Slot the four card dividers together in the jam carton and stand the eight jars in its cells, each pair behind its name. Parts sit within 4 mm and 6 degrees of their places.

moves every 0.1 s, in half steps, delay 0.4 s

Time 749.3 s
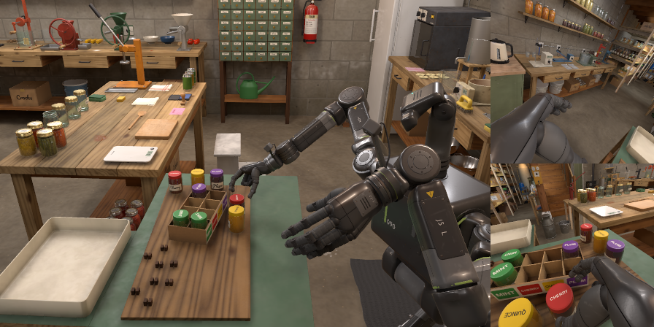C527 R494693580458575449423500564068t514505624i524588626m506588625r490540566l478539559e598620611 L519609405428559536548505588096t515512623i521394624m504394625r487393622l472396602e585640359

Rt500508499i500498499m500497499r500500499
Rt501519497i499493499m500492498r500500497l501500497
Rt502529494i499486499m500486496
Rr500500497
Rt502529493i499485498m499484496r500500497l501500498
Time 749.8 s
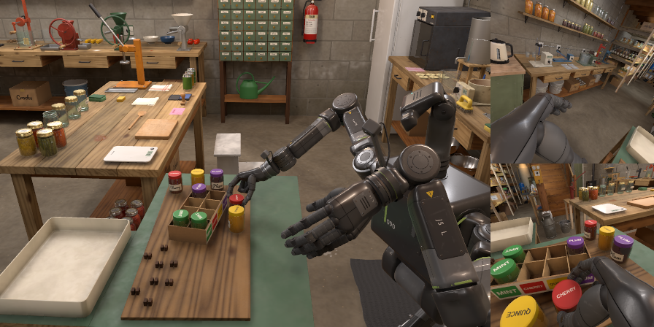C527 R491698577458575449423500564052t515513624i524581625m506580625r490540566l478539559e594626613 L519609405428559536548505588096t515512623i521394624m504394625r487393622l472396602e585640359

Rl500500498
R498500496r500500497l500500498
Rr500500497l500500498
R498500496
Rr499501498l500501498
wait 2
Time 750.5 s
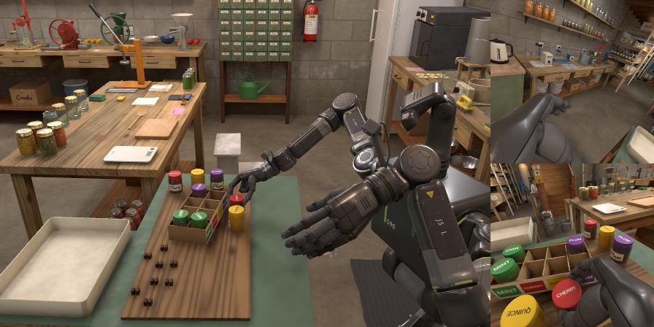C527 R491698577458575449423500564048t515515624i524579625m506578625r491540560l479539555e594626613 L519609405428559536548505588096t515512623i521394624m504394625r487393622l472396602e585640359

R499480498r500501499l500501499
R497456497500502500500
R491428495500510500500
R483412492500516500500r500501499l500501499
R465410485500522500500e477470488
R444420481501526502500e453500497
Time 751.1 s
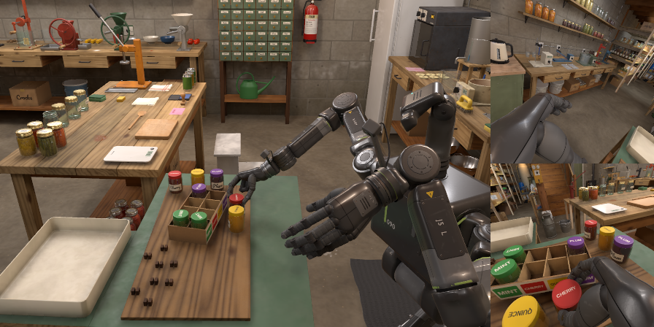C527 R491696577458575449423500564048t515515624i524578625m506578625r490541557l478541552e594626613 L519609405428559536548505588096t515512623i521394624m504394625r487393622l472396602e585640359

R421442476501530502500e420544507
R408458470500530500500
R413472471500528500500
R423478475501524502500
R428480479501524502500
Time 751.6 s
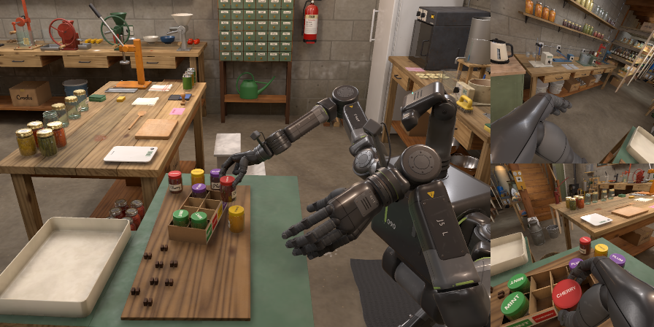C527 R481676574450576458436500577048t515515624i524578625m506578625r490542556l478542551e590618610 L519609405428559536548505588096t515512623i521394624m504394625r487393622l472396602e585640359

R424484477499524503500e382652432
R422490471501522502500e392604419
R439500475503514503500
R460510483501508502500
R484508494501504502500
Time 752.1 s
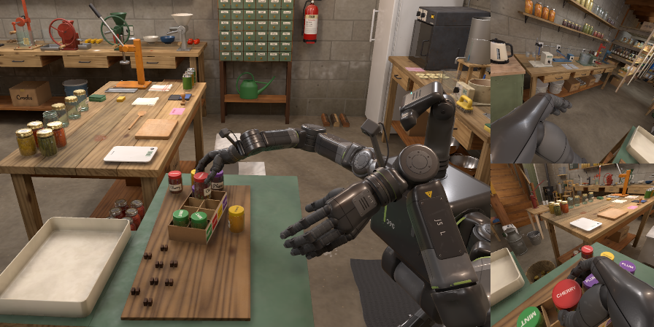C527 R459671569442576471456501590048t515515624i524578625m506578625r490542556l478542551e562652608 L519609405428559536548505588096t515512623i521394624m504394625r487393622l472396602e585640359

hold
hold
hold
hold
hold
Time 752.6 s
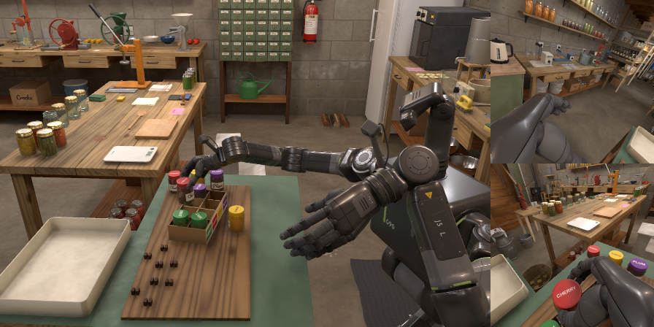C527 R447673565439576477465500594048t515515624i524578625m506578625r490542556l478542551e545668594 L518610405428559536548505588096t515512623i521394624m504394625r487393622l472396602e585640359

R504492500
hold
hold
hold
R504498498
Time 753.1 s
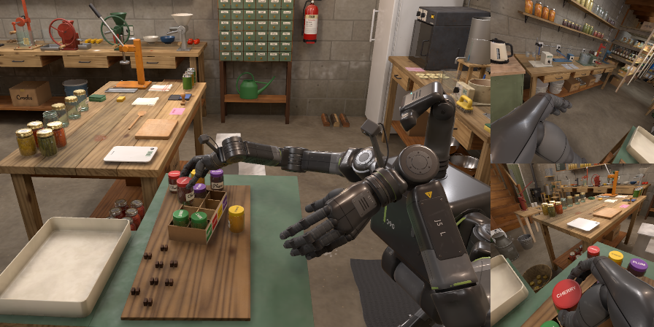C527 R447673565439576477465500594048t515515624i524578625m506578625r490542556l478542551e545668594 L518610405428559536548505588096t515512623i521394624m504394625r487393622l472396602e585640359

R506506499499502503500
R509516500
R509528500
R506536499
R504542498
R502542499
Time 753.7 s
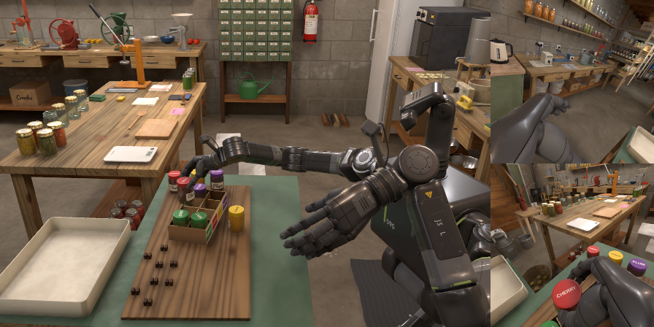C527 R447674565439576477465500594048t515515624i524578625m506578625r490542556l478542551e545668595 L518610405428559536548505588096t515512623i521394624m504394625r487393622l472396602e585640359

R504544498
R504544498
R504540498
R504536498e506504504
R504528498
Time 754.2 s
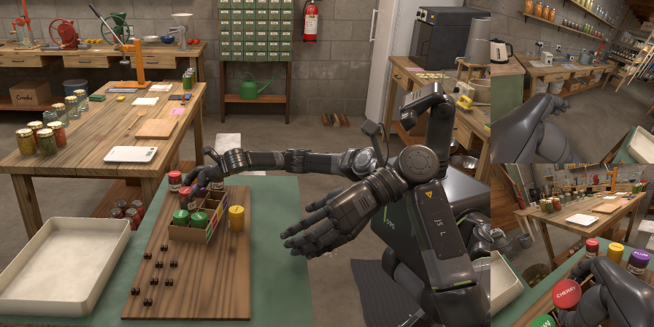C527 R448684565438575477465500594048t515515624i524578625m506578625r490542556l478542551e549670596 L518610405428559536548505588096t515512623i521394624m504394625r487393622l472396602e585640359

R504518498t503522496i499489498m501489498r500501500
R504508498t501508499i499496499m500496499
R504502498t500499500i500501500m500501500r500499500
Ri500501500r500499500
Rt500499500i500502500m500502500
